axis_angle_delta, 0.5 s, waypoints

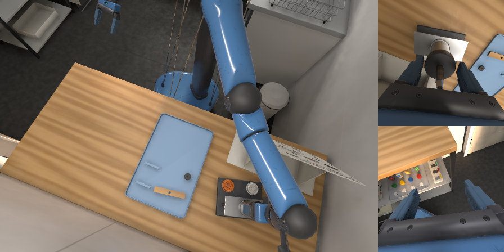R 403 -199 963, 58 40 -71, 56 -83 -1, 94. L 166 856 1072, 1 0 -100, 86 -52 1, 70. Base. Camera 388 687 1761, -19 -27 -95, -91 42 6

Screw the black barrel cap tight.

right position: 0.0 0.0 0.0
left position: 0.0 0.0 0.0; rotation: 0.01 0.00 1.00 9.5; gripper: 3.0
base: 0.0 0.0 0.0
